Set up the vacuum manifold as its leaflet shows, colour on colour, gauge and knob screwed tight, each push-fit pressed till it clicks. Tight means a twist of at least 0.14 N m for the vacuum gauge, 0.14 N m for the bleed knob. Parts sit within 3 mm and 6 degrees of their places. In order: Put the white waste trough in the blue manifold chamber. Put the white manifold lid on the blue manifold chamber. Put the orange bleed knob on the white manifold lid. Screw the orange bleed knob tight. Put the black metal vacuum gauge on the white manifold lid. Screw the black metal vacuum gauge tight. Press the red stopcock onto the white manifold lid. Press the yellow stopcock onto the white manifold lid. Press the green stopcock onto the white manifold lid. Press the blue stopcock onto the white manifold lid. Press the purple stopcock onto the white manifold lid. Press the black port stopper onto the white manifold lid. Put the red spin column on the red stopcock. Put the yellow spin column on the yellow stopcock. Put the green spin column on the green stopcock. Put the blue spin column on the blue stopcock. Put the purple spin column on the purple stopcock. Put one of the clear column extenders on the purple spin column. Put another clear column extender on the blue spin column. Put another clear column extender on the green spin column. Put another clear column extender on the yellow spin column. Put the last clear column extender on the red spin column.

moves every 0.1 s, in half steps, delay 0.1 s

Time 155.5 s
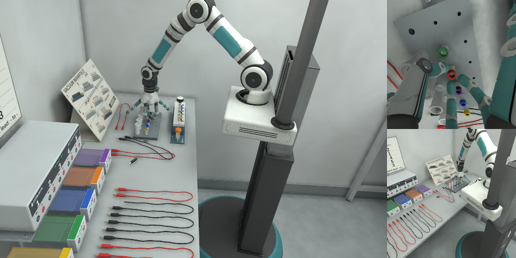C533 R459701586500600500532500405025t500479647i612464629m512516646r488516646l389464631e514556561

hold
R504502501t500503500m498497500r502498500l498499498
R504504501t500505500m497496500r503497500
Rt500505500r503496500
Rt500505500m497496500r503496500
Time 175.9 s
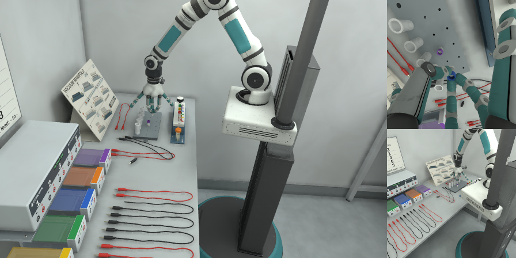C533 R466680570499600500522500402009t500487645i603466637m507510646r493510646l398467638e527540549

R574476558501514498500i497501502l502500501
R576482559500514500500
R578484559500514500500i497501501
R576488559501512498500
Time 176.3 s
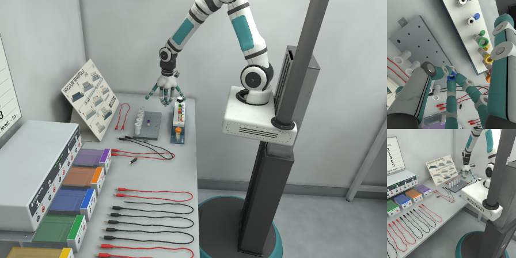C533 R485674584499600499510499400009t500487645i598468641m507510646r493510646l404468642e542533553

R571494555501512498500i497501502
R559506545501512498500i495502503
R546516535502508501500
R527520521502504501500i497501501r510485489
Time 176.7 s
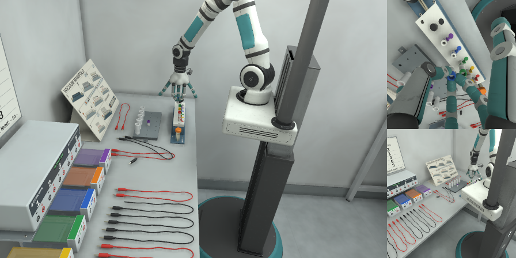C533 R497675594499600500501500400009t500487645i593470644m507510646r493510646l404469643e547532557

R512520508i498501501
R504514501
Ri497501501
hold
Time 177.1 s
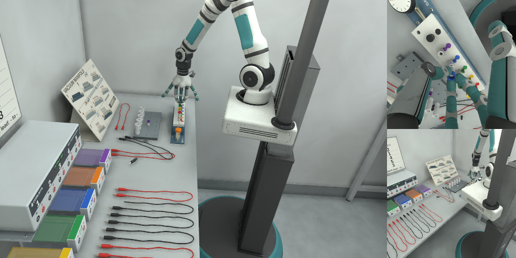C533 R499679595500600500501500400009t500487645i590471645m507510646r493510646l405469643e545533559

hold
R498498499496500499500t500527480i501499499m485479482r515479482l495499497
R499500498494500498500t500531475m483476477r517476478
R501502498494500498500i501500500r518475477l496499497
R502502501498500499500t500531475m483475477
